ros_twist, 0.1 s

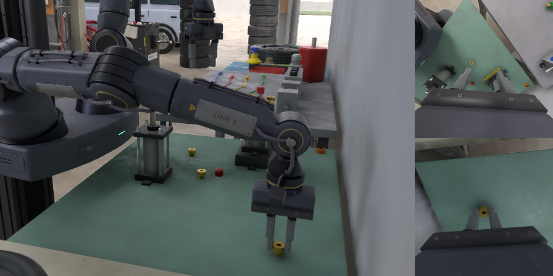R 688 -175 25, 0 0 -100, -99 -15 0, 23. L 312 316 273, 0 0 -100, 63 77 0, 60. Base. Camera 814 -864 473, -36 88 -33, 92 38 3

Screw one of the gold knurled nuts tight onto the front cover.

right_twist: {linear: {x: -0.059, y: 0.035, z: 0.089}, angular: {x: 0.00, y: 0.01, z: 0.22}}
right_gripper: {position: 0.001}
left_twist: {linear: {x: 0.000, y: 0.000, z: 0.000}, angular: {x: 0.00, y: 0.00, z: 0.00}}
left_gripper: {position: 0.060}
cmd_vel: {linear: {x: 0.000, y: 0.000}, angular: {z: 0.00}}
